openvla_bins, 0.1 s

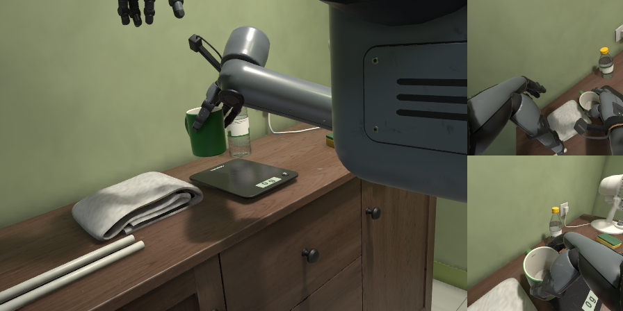R -58 -78 856, -52 72 46, 33 -32 89, 71, tips 17 4 124, 28 91 124, 6 92 124, -16 86 121. L -129 -246 692, 11 95 30, 66 15 -73, 96, tips 17 13 122, 29 -106 123, 6 -107 125, -18 -107 121. Camera 342, -11 -95 -30

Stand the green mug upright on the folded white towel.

114 133 118 128 128 128 149 128 127 128 128 128 128 128 128 128 128 128 128 128 128 128 128 128 128 255 128 128 128 128 128 128 128 128 128 128 128 128
